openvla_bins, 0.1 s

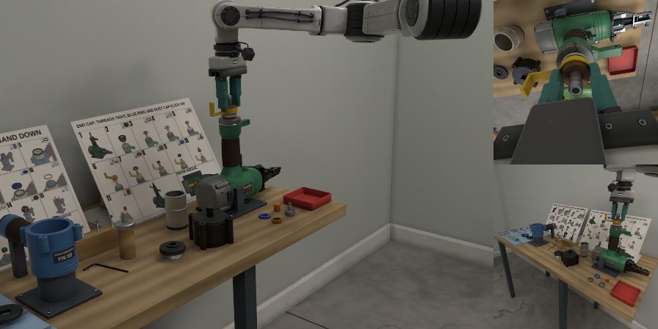R -46 -161 1509, 3 96 27, 66 -23 72, 37. Camera 555, -3 -96 -28

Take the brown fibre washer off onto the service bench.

128 121 125 128 128 128 73
